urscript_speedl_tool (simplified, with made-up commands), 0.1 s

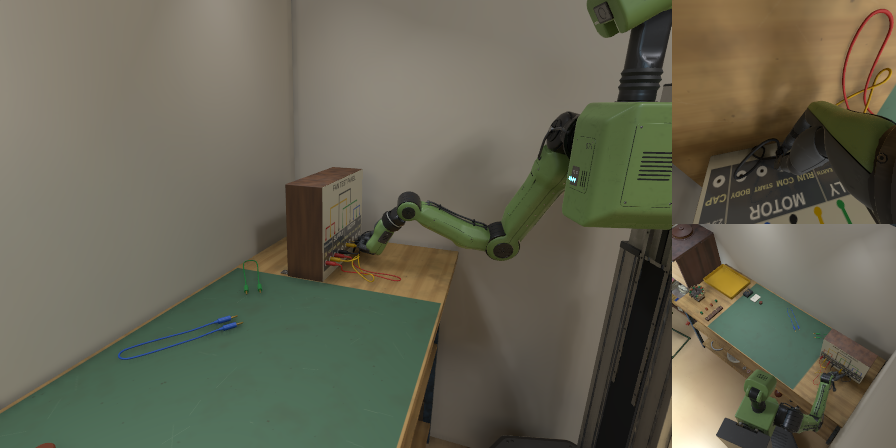R 83 424 1232, -60 25 76, -20 87 -45, 0, tips 14 37 125, 16 57 127, 6 44 66, -10 42 58. Base. Camera 478, 0 28 96, 100 -1 0

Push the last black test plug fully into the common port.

speedl(in_tool([0.000, 0.000, 0.000, -0.06, -0.01, -0.01]), a=5)
rq_move(255)
set_thumb([0.009, 0.008, -0.009])
set_index([0.011, -0.014, -0.001])
set_middle([0.000, 0.000, 0.000])
set_ring([0.000, 0.000, 0.000])
set_base([0.000, 0.000, 0.00])
